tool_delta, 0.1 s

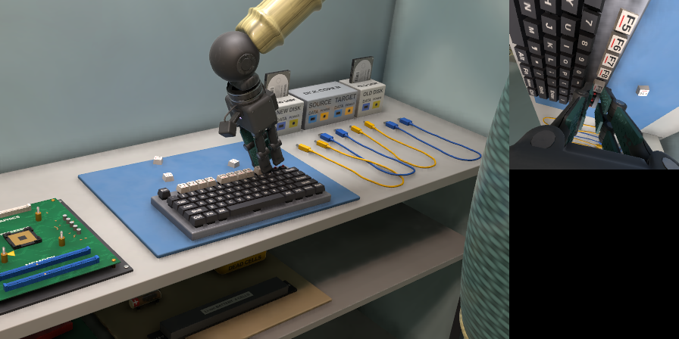R 69 557 1228, 33 91 24, -59 0 81, 15. Base. Camera 616, 4 43 90, 100 -8 0

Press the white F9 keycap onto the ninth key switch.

R499500499500500500515 B500500500
